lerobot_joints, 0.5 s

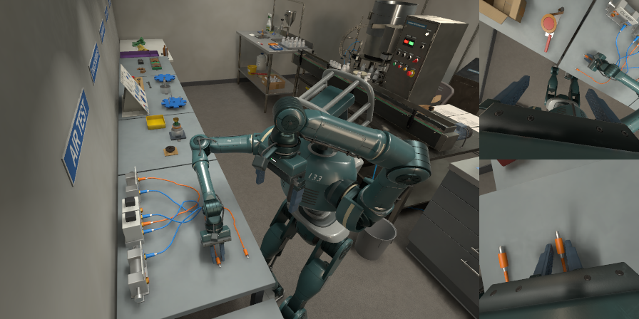R joints 85 41 -107 110 -101 47 -1, 427 -67 15, 13 41 -90, 96 -29 0, 24. L joints 160 17 -130 71 -28 107 -142, 392 139 501, 0 0 -100, 0 -100 0, 110. Torso joints 403. Base. Camera 777 482 952, -50 -64 -58, -81 59 5
{"right_j1.pos": 84.8, "right_j2.pos": 40.6, "right_j3.pos": -107.5, "right_j4.pos": 110.5, "right_j5.pos": -101.1, "right_j6.pos": 46.8, "right_j7.pos": -1.1, "right_grip.pos": 22, "left_j1.pos": 159.9, "left_j2.pos": 17.4, "left_j3.pos": -129.9, "left_j4.pos": 70.9, "left_j5.pos": -27.7, "left_j6.pos": 106.7, "left_j7.pos": -141.6, "left_grip.pos": 100, "t1.pos": 402.8, "forward.pos": 0.0, "left.pos": 0.0, "turn_left.pos": 0.0}

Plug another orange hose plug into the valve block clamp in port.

{"right_j1.pos": 85.2, "right_j2.pos": 40.7, "right_j3.pos": -107.4, "right_j4.pos": 110.7, "right_j5.pos": -101.1, "right_j6.pos": 47.3, "right_j7.pos": -0.7, "right_grip.pos": 0, "left_j1.pos": 159.8, "left_j2.pos": 17.4, "left_j3.pos": -129.9, "left_j4.pos": 70.8, "left_j5.pos": -27.7, "left_j6.pos": 106.8, "left_j7.pos": -141.7, "left_grip.pos": 100, "t1.pos": 402.6, "forward.pos": 0.0, "left.pos": 0.0, "turn_left.pos": 0.0}
